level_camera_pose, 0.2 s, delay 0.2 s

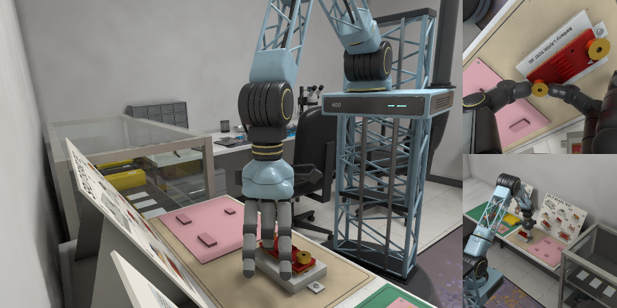R 60 319 537, -1 100 0, -15 -1 -99, 22, tips 0 -24 159, 30 119 162, 0 21 160, -30 124 157. Camera 357, -1 24 97, 100 6 0
R515580384499600500485499401022t500500500i500500500m500500500r500500500

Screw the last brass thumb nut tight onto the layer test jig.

R515580384499600499485499401005t500504496i500495504m500491495r500492507
